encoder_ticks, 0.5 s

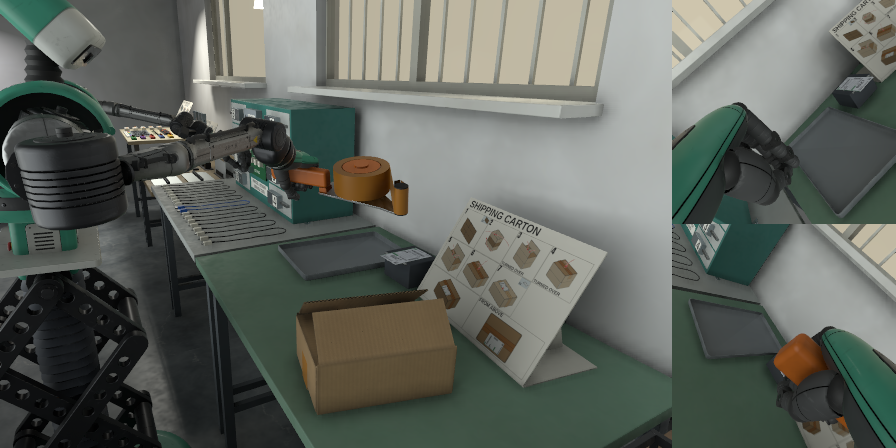R joints 70 89 -64 127 97 -37 -7, 447 -214 327, 23 21 -95, 71 63 32, 0, tips 13 49 118, 20 37 76, 5 34 75, -8 28 75, -19 28 74. L joints 19 97 -25 126 68 -19 26, 485 275 299, 38 -19 -91, -82 38 -42, 0, tips 12 -43 121, 22 -49 125, 4 -51 126, -13 -51 122, -28 -53 110. Torso joints 322. Base. Camera 81 -1069 574, 45 83 -31, 88 -47 1
2841,3058,1321,3488,3154,1623,1972,0,13,49,118,20,37,76,5,34,75,-8,28,75,-19,28,74,2269,3150,1763,3477,2819,1835,2342,0,12,-43,121,22,-49,125,4,-51,126,-13,-51,122,-28,-53,110,322,0,0,2048

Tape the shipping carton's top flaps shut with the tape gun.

2843,3064,1323,3497,3141,1623,1975,0,14,64,112,19,35,70,5,34,70,-9,27,70,-16,28,68,2271,3149,1763,3480,2812,1831,2349,0,12,-43,121,22,-48,125,3,-49,125,-13,-51,122,-28,-53,110,322,-13,-87,2048
